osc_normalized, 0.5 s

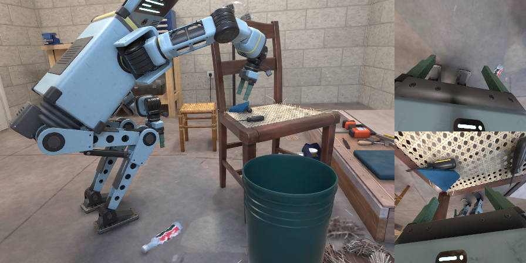R 621 -342 546, -25 23 -94, -52 -85 -7, 110. L 298 -28 308, 0 0 -100, 0 -100 0, 110. Camera -337 -1236 782, 57 76 -30, 79 -61 -5

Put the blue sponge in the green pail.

[0.234, 0.071, -0.023, 0.010, 0.017, -0.071, -1.00, 0.000, -0.001, 0.000, 0.000, 0.000, 0.000, -1.00]
